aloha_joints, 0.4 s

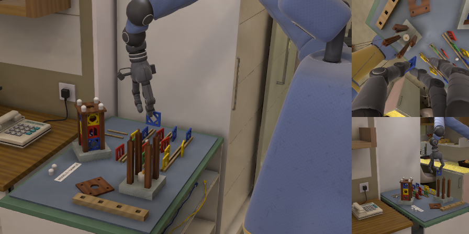R joints 127 22 -123 106 -70 38 -159, 682 -94 284, -20 -6 -98, 81 -57 -13, 21, tips 0 -12 176, 15 56 178, -15 8 177. Torso joints 650. Base. Camera -288 1128 930, 53 -75 -39, -81 -58 4
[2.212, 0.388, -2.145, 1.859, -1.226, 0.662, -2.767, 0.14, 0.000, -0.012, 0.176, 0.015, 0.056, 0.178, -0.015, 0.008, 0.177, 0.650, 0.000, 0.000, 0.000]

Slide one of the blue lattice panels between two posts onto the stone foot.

[2.212, 0.381, -2.141, 1.856, -1.228, 0.670, -2.779, 0.04, 0.000, -0.009, 0.176, 0.015, 0.057, 0.178, -0.015, 0.004, 0.175, 0.650, 0.000, 0.000, 0.000]
